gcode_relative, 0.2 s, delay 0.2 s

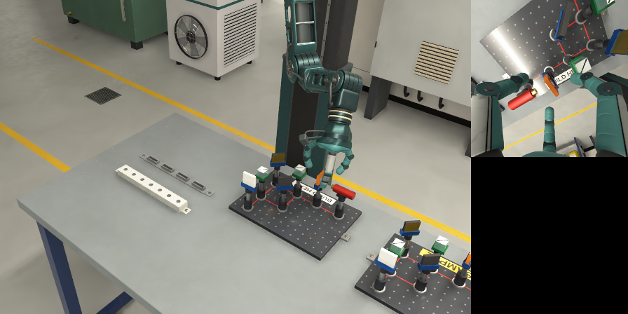R 359 331 985, 4 -9 -99, -87 -49 1, 79, tips 0 -48 153, 41 24 153, -41 24 153. Base. Camera 1305 788 1768, -63 -51 -59, -64 77 2

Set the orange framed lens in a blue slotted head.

G91 G1 X0.8 Y-0.5 Z28.0 A0.0 B0.0 C0.0 S79.5
M100 (thumb) 0.0 0.1 -1.0
